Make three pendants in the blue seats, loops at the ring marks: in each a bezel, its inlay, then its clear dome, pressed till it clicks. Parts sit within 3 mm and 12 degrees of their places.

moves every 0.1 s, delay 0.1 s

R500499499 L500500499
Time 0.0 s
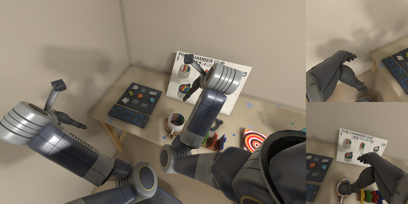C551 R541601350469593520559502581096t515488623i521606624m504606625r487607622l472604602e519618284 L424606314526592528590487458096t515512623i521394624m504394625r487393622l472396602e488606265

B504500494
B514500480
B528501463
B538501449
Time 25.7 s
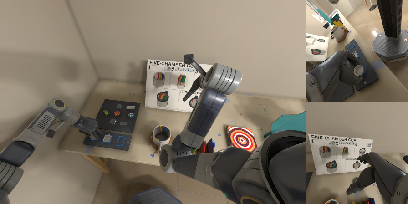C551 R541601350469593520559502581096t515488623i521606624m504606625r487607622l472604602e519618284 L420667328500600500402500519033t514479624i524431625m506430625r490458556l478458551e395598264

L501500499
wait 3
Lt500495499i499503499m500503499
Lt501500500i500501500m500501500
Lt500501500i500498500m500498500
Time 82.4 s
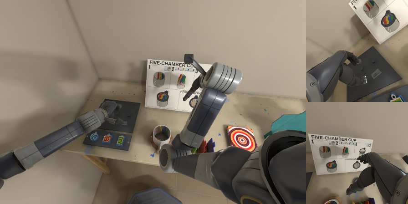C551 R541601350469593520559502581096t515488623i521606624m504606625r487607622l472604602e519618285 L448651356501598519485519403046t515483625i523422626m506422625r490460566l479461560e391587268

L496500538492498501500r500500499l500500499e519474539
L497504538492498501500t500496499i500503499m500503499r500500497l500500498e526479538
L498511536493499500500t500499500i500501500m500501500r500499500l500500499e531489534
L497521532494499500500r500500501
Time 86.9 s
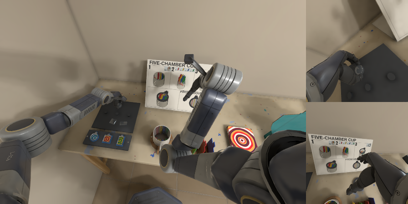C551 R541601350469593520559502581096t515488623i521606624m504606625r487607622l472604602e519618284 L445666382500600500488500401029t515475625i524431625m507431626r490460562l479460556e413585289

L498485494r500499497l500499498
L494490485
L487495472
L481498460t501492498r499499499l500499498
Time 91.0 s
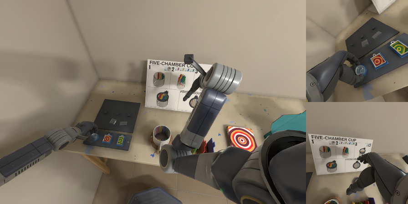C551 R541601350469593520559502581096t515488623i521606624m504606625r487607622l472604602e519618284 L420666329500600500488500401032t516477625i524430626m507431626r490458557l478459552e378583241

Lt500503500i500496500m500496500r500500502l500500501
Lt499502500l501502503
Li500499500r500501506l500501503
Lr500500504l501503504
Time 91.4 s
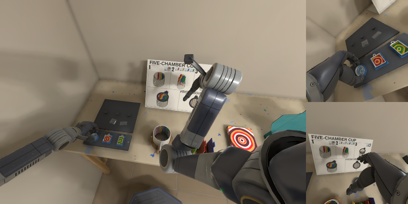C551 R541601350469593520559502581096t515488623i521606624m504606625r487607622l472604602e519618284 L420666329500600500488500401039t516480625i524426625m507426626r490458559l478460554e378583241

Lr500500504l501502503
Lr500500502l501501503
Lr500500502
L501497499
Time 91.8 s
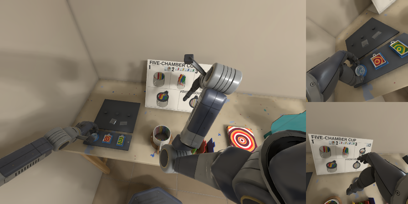C551 R541601350469593520559502581096t515488623i521606624m504606625r487607622l472604602e519618284 L420666329500600500488500401040t515481625i524426625m507426626r490459564l479462558e378583241

L501495499r500501501l500500501
L501492500r500501501l500500501
L501489500
L503488501r500500501l500499501
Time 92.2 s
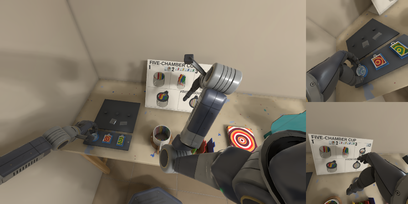C551 R541601350469593520559502581096t515488623i521606624m504606625r487607622l472604602e519618284 L420663329500600500488500401040t515481625i524426625m507426626r490459565l479462559e377582241

L504490503500501500500r500500501
L510494511500503500500
L519498521500506500500
L527500531500509500500e511493544
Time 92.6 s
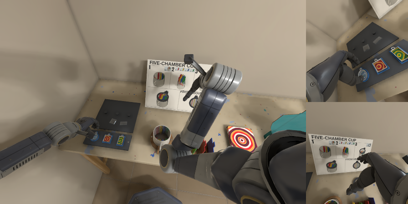C551 R541601351469593520559502581096t515488623i521606624m504606625r487607622l472604602e519618285 L423660333500600500485500401040t515481625i524426625m507426626r490460566l479461560e377580244

L531501538500510500500e516490551
L532502538500510500500e521492550
L530505534501510500500e523495543
L522506525501507500500
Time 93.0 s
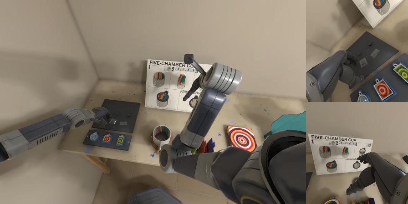C551 R541601350469593520559502581096t515488623i521606624m504606625r487607622l472604602e519618284 L437661350500600499468499405040t515481625i524426625m507426626r490460566l479461560e386576269

L513506514501504500500
L506503505
L502501501
hold
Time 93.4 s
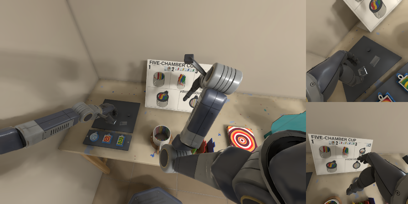C551 R541601350469593520559502581096t515488623i521606624m504606625r487607622l472604602e519618284 L441663354500600500465500406040t515481625i524426625m507426626r490460566l479461560e390577273

hold
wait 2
L500503498500501500500
L500507497500502500500
L501510497
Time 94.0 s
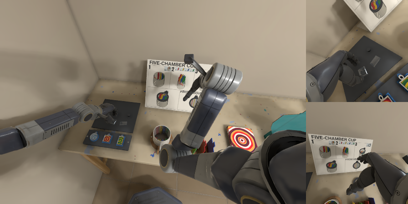C551 R541601350469593520559502581096t515488623i521606624m504606625r487607622l472604602e519618284 L440664354500600500464500407040t515481625i524426625m507426626r490460566l479461560e390577273

L501511498
L501509499
L501505499
L501502499
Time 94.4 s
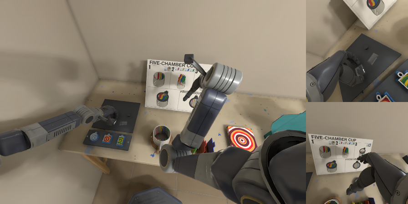C551 R541601350469593520559502581096t515488623i521606624m504606625r487607622l472604602e519618284 L441669354500600500463500407040t515481625i524426625m507426626r490460566l479461560e391580273

L500501499
hold
hold
hold
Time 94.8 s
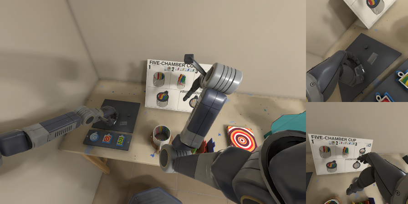C551 R541601350469593520559502581096t515488623i521606624m504606625r487607622l472604602e519618284 L440669354500600500463500407040t515481625i524426625m507426626r490460566l479461560e391580273

Lt500494500i500505500m500506500
hold
Lt500494500i500505500m500506500
Lt499494500i500505500m500506500
Lt499499500i500506500m500501500
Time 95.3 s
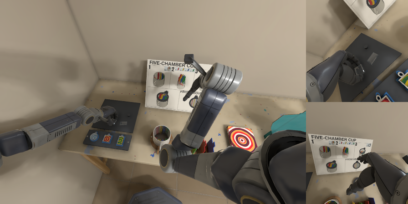C551 R541601350469593520559502581096t515488623i521606624m504606625r487607622l472604602e519618284 L440669354500600500463500407030t516476625i524431626m507431626r490460566l479461560e391580273

Lt500495498i499502499m500503498r500500499
Lt501490497i499502499m499504498r500500497l500500497
Ll501500497
L501497499i500504499r500500497
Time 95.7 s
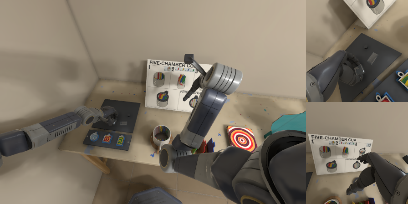C551 R541601350469593520559502581096t515488623i521606624m504606625r487607622l472604602e519618284 L440669354500600500463500407028t515475624i523432625m506432625r490460564l478461558e391580273

L501492499r500500497l501499498
L501487499m500505498l500500498
L501482499r500500497l500500498e496488501
L500481497r500500497l500500498e496487502
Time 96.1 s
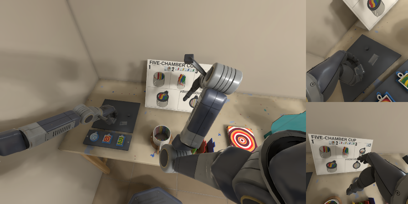C551 R541601350469593520559502581096t515488623i521606624m504606625r487607622l472604602e519618284 L441665354500600500463500407028t515475624i524432625m506432625r490460561l479460555e390577273

L500485494500499500500
L500491486500497500500
L499496475500494500500r500499499l500499499
L497499465500492500500
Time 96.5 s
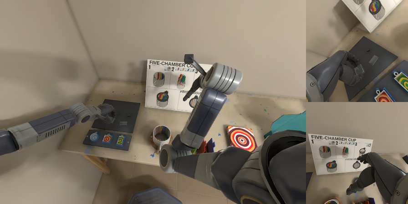C551 R541601350469593520559503581096t515488623i521606624m504606625r487607622l472604602e519618284 L440660348500600500468500405028t515475624i524432625m506432625r490459559l479460553e386577268

L497500458499491500500
L497502458499491500500r500499499
L497505462500491500500e494519465
L498506472500493500500
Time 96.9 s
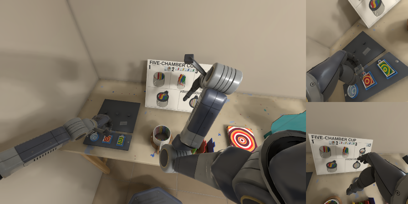C551 R541601350469593520559502581096t515488623i521606624m504606625r487607622l472604602e519618285 L438661331500600500481500402028t515475624i524432625m506432625r490458558l478459553e381586251

L500505483
L501503492500499501500
hold
hold
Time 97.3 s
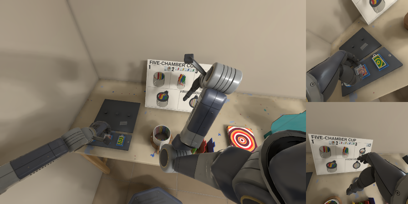C551 R541601351469593520559502581096t515488623i521606624m504606625r487607622l472604602e519618285 L438663327500600500485500401028t515475624i524432625m506432625r490458558l478459553e381588246

hold
hold
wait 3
L500503499500502500500
L499506498500503500500
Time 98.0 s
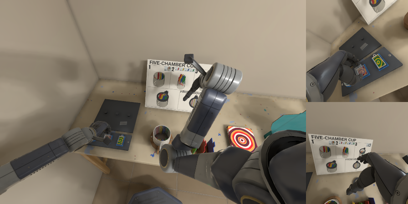C551 R541601350469593520559502581096t515488623i521606624m504606625r487607622l472604602e519618285 L438663327500600500483500401028t515475624i524432625m506432625r490458558l478459553e381588247

L500505498
L500503499
L501502499
hold
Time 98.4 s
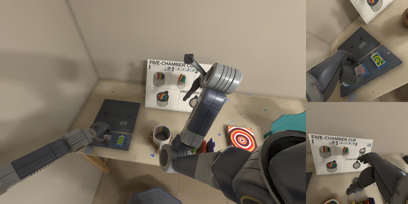C551 R541601350469593520559502581096t515488623i521606624m504606625r487607622l472604602e519618285 L438665326500600500482500402028t515475624i524432625m506432625r490458558l478459553e381589246

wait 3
Lt500496500i500502500m500502500
Lt501500500i500501500m500501500
Lt500501500i500498500m500498500
Lt500502500i500497500m500497500
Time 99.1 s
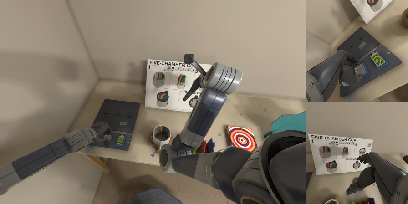C551 R541601350469593520559502581096t515488623i521606624m504606625r487607622l472604602e519618285 L438665326500600500482500402030t516477625i524432626m506432626r490458558l478459553e381589246

Lt500503500i500496500m500496500
Li500497500
Lm500497500r500500502l500501502
Lt500501500l500501504
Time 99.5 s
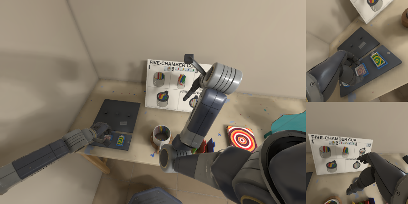C551 R541601350469593520559502581096t515488623i521606624m504606625r487607622l472604602e519618285 L438665326500600500482500402037t515479625i524427626m506428626r490458558l478459553e381589246

Lr500501506
Ll500500503
Lr500501505
Ll500500502
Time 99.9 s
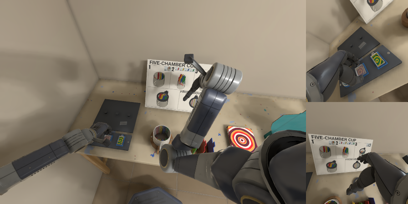C551 R541601350469593520559502581096t515488623i521606624m504606625r487607622l472604602e519618285 L438665326500600500482500402038t515480625i524427625m506426626r490459563l478460557e381589246

L500497499
L500495499
L500492500l501501501
L501489500
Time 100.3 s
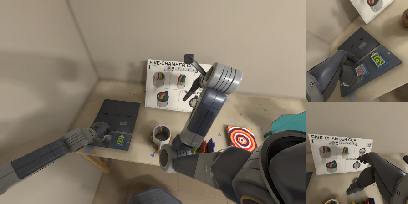C551 R541601350469593520559502581096t515488623i521606624m504606625r487607622l472604602e519618285 L438664326500600500482500402038t515480625i524427625m506426626r490459565l478460559e381588246

L502488501
L504490503
L509494510500497500500
L517498520500494500500
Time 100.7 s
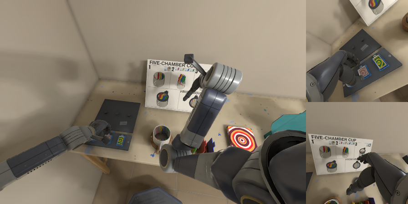C551 R541601350469593520559502581096t515488623i521606624m504606625r487607622l472604602e519618285 L439660328500600500483500402038t515480625i524427625m506426626r490460566l479461559e381587249

L524500530500493500500e521513534
L528501536500491500500e527512541
L529503536500491500500e531513540
L527506532500492500500e531512534
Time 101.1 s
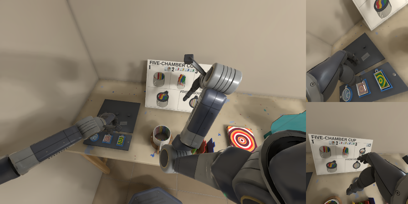C551 R541601351469593520559502581096t515488623i521606624m504606625r487607622l472604602e519618284 L448660339500600500493500400038t515480625i524427625m506426626r490460566l479461559e389592261

L520507524501493500500e525508525
L511506513
L504503505501498500500
L501501501
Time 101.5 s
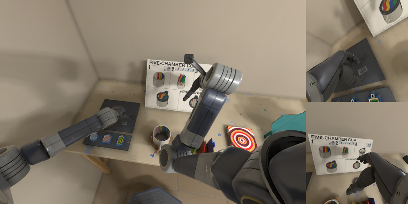C551 R541601350469593520559502581096t515488623i521606624m504606625r487607622l472604602e519618284 L456663350500600499502499400038t515480625i524427625m506426626r490460566l479461559e399595272

hold
hold
hold
hold
L500503499t500497500i500501500m500502500
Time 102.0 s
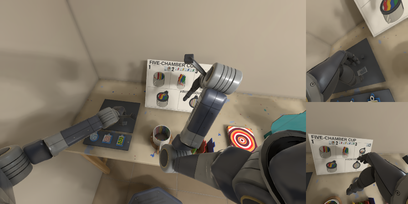C551 R541601350469593520559502581096t515488623i521606624m504606625r487607622l472604602e519618284 L456664351500600500503500400038t515480625i524427625m506426626r490460566l479461559e400595272

L500507499500501500500t500493499i499503500m500504499r500500499l500500499
L500510499t500498500i500501500m500501500r500500501l500500501
L500511499t500495499i500504499m500503499r500500499l500500499
L501509499t499500500i500502500m500502500r500500501l500500501
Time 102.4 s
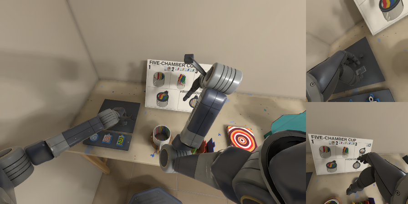C551 R541601350469593520559502581096t515488623i521606624m504606625r487607622l472604602e519618284 L456668351500600500502500400031t515476624i524429625m506429625r490460566l479461559e401597271

L501505499t500497500r499500500l500500499
L501502499t500494499i499503500m500503500r500500497l500499498
Lt500501500i500501500m500501500r500500501l500500501
L500500499r500500501l500500501
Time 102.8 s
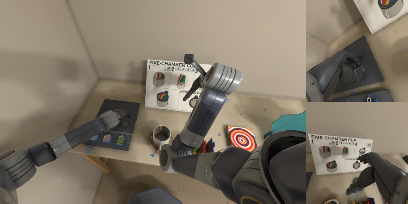C551 R541601350469593520559502581096t515488623i521606624m504606625r487607622l472604602e519618284 L456669351500600500502500400024t515471624i523433625m506432625r490460564l478461558e401598271

Li501499500m500499500
Li500499500
hold
Lt500496500i500504500m500504500
hold
Lt500496500i500505500m500504500
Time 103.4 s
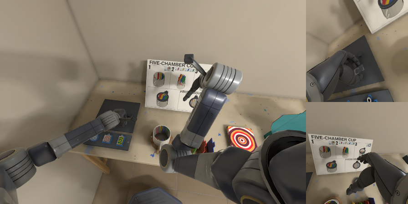C551 R541601350469593520559502581096t515488623i521606624m504606625r487607622l472604602e519618284 L456669351500600500502500400027t515475624i524432625m506432625r490460566l478461559e401598271

Lt500496500i500505500m500505500
Li500505500
Lt500501500i500501500m501500500
Lt500496499i499502499m500501499r500500499
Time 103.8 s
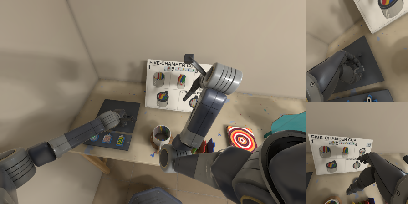C551 R541601350469593520559502581096t515488623i521606624m504606625r487607622l472604602e519618284 L456669351500600500502500400019t515472625i524438626m506437626r490460566l478461559e401598271

Lt501492498i499502499m500502499r500500497l501500497
L500499499
L500495499i500504499m500503499r500500497
L500489499m500504499r500500497l501500498
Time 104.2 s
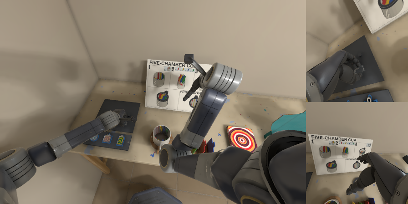C551 R541601350469593520559502581096t515488623i521606624m504606625r487607622l472604602e519618284 L456669351500600500502500400019t515471624i524437625m507436625r490460563l479461557e401598271

L501484499l500500498
L501481499r500500497l500500498e495490504
L500483498500503501500r500500497l500499498
L500488496500507500500
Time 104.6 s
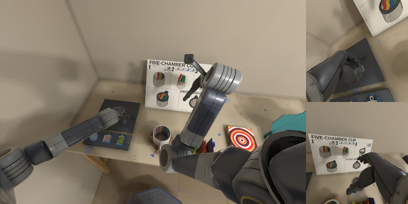C551 R541601350469593520559502581096t515488623i521606624m504606625r487607622l472604602e519618284 L456662351500600500502500400018t515471624i524438625m507437625r490460560l479461555e399594272

L500493491500516500500
L500497485500525500500r500499499l500499499e481481494
L500499481500533500500e479469498
L501500479500537499500e482459505
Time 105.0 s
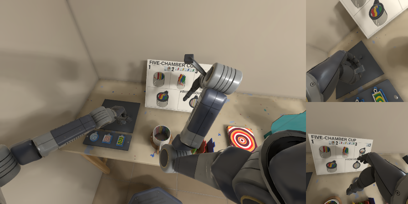C551 R541601350469593520559502581096t515488623i521606624m504606625r487607622l472604602e519618285 L456660346499600500473500404018t515471624i524438625m507437625r490459558l479459553e391586270

L500499481500533499500r499499499e488459509
L499499485500527500500e495470509
L500499487500525500500e497487502
L501499486500526500500e497508492
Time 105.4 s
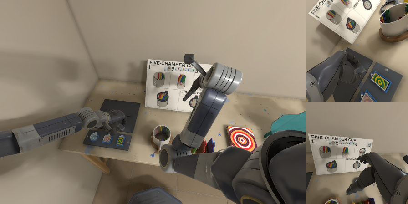C551 R541601350469593520559502581096t515488623i521606624m504606625r487607622l472604602e519618284 L456660339499600500432500426018t515471624i524438625m507437625r490458558l478459553e388573272

L501499484500528500500e498527483
L502499482500530499500
L501500480500534500500
L501501479500537500500
